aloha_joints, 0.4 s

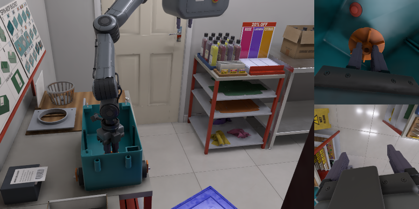R joints 101 49 -118 95 -70 6 135, 502 -329 343, 0 0 -100, 0 -100 0, 94. L joints -36 55 -122 44 59 -8 -57, -320 602 91, 1 0 -100, 20 -98 0, 24. Torso joints 708. Base. Camera -1148 916 795, 74 -47 -48, -51 -86 4
[-0.623, 0.968, -2.123, 0.772, 1.033, -0.141, -0.992, 0.25, 1.767, 0.856, -2.062, 1.663, -1.219, 0.097, 2.364, 1.00, 0.708, 0.000, 0.000, 0.000]

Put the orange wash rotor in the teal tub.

[-0.629, 0.945, -2.111, 0.727, 1.019, -0.130, -0.972, 0.14, 1.766, 0.856, -2.062, 1.663, -1.219, 0.097, 2.365, 1.00, 0.708, 0.000, 0.000, 0.000]
